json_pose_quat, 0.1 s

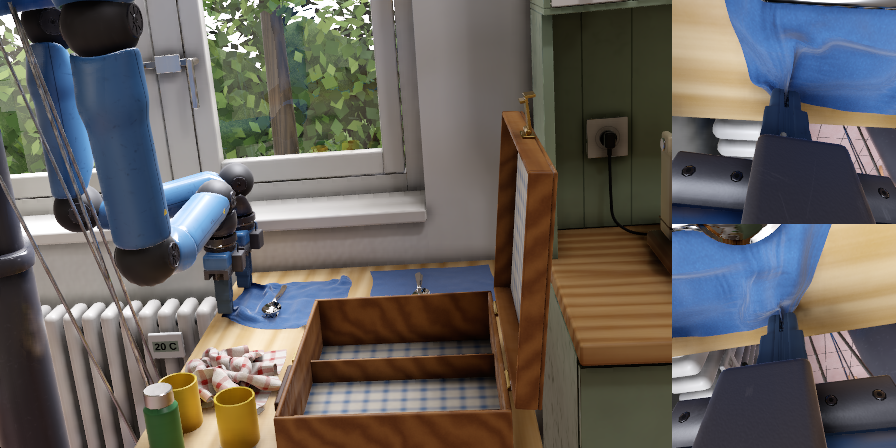R 285 56 31, -4 2 -100, -54 -84 0, 2. L 371 173 30, -4 2 -100, -64 -77 1, 2. Base. Camera -185 -1514 659, 41 87 -28, 89 -45 -10
{"right": {"position": [0.285, 0.056, 0.031], "rotation": [0.005, -0.959, 0.281, 0.023], "gripper": 0.002}, "left": {"position": [0.371, 0.173, 0.030], "rotation": [0.004, -0.940, 0.340, 0.021], "gripper": 0.002}, "base": [0.000, 0.000, 0.000]}

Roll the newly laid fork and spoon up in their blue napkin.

{"right": {"position": [0.295, 0.050, 0.040], "rotation": [0.012, -0.958, 0.281, 0.048], "gripper": 0.000}, "left": {"position": [0.380, 0.167, 0.037], "rotation": [0.009, -0.946, 0.320, 0.047], "gripper": 0.004}}
